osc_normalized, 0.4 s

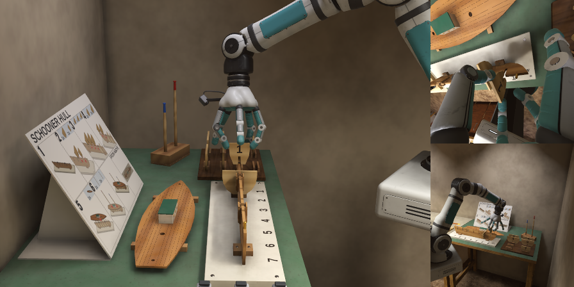R 544 195 148, -18 22 -96, -57 -82 -7, 51, tips 0 -34 147, 102 -34 137, 18 25 145, -21 30 147, -104 -34 137. Base. Camera -173 1214 517, 59 -76 -28, -79 -62 1

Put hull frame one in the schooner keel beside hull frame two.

[0.005, 0.000, -0.094, 0.000, 0.000, 0.000, 0.54, 0.000, 0.000, 0.000, 0.000, 0.000, 0.000, 0.000, 0.000, 0.000, 0.000, 0.000, 0.000, 0.000, 0.000, 0.000, 0.000, 0.000, 0.000]
